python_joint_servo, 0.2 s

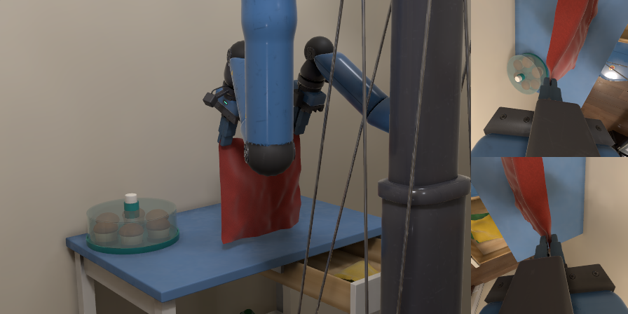R joints -15 -5 133 -7 -106 -81, 437 -143 1100, 40 0 -92, 91 5 40, 10. L joints -25 -5 133 -10 -106 -66, 423 96 1100, 41 0 -91, -91 -6 -41, 2. Torso joints 836. Base. Camera -983 1012 1401, 81 -55 -20, -56 -83 -3
right.servo_j([-0.266, -0.085, 2.327, -0.114, -1.842, -1.405])
right.gripper.move(0.010)
left.servo_j([-0.440, -0.079, 2.322, -0.180, -1.856, -1.157])
left.gripper.move(0.002)
torso.move(0.836)
base.move(0.000, 0.000, 0.000)

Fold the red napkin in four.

right.servo_j([-0.236, 0.002, 2.241, -0.096, -1.865, -1.428])
right.gripper.move(0.008)
left.servo_j([-0.395, 0.005, 2.240, -0.156, -1.876, -1.193])
left.gripper.move(0.005)
